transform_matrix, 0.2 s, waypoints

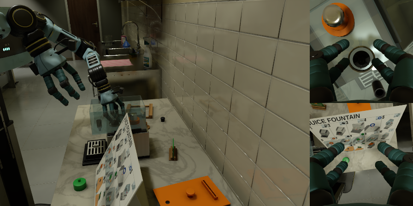R 473 -267 1198, 46 9 -89, 18 -98 0, 52, tips 19 -35 131, 19 34 131, -19 33 131, -19 -33 131. L 486 100 950, 37 -9 -92, -21 -98 1, 37, tips 19 27 131, 19 -27 131, -19 -29 131, -19 27 131. Base. Camera 781 -868 1423, -11 92 -38, 99 12 -1
right matrix: 0.871 0.182 0.456 0.473 0.160 -0.983 0.085 -0.267 0.464 -0.001 -0.886 1.198; gripper: 0.052; thumb: 0.019 -0.035 0.131; index: 0.019 0.034 0.131; middle: -0.019 0.033 0.131; ring: -0.019 -0.033 0.131
left matrix: 0.904 -0.210 0.371 0.486 -0.191 -0.978 -0.089 0.100 0.382 0.010 -0.924 0.950; gripper: 0.037; thumb: 0.019 0.027 0.131; index: 0.019 -0.027 0.131; middle: -0.019 -0.029 0.131; ring: -0.019 0.027 0.131
base: 0.000 0.000 0.000

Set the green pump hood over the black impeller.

right matrix: 0.875 0.159 0.457 0.461 0.139 -0.987 0.078 -0.248 0.464 -0.004 -0.886 1.148; gripper: 0.062; thumb: 0.019 -0.039 0.131; index: 0.019 0.039 0.131; middle: -0.019 0.039 0.131; ring: -0.019 -0.039 0.131
left matrix: 0.907 -0.202 0.369 0.486 -0.186 -0.979 -0.077 0.100 0.377 0.001 -0.926 0.990; middle: -0.019 -0.027 0.131; ring: -0.019 0.027 0.132
